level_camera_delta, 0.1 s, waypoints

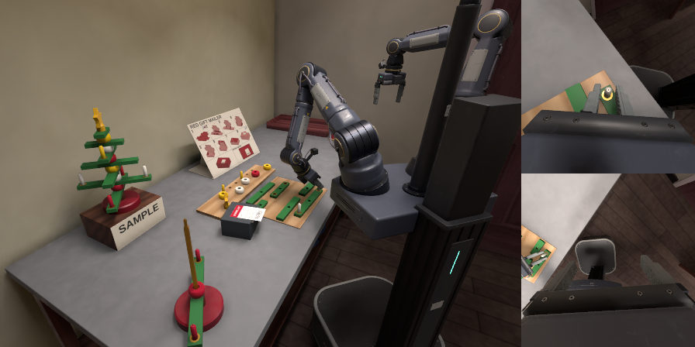R 572 280 1268, 0 100 0, 96 0 28, 110. L 253 607 1077, 61 74 27, 41 0 -91, 25. Base. Camera 656, -1 45 89, 100 1 0

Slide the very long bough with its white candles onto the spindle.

R499500500 L479466483500500500515 B500500500
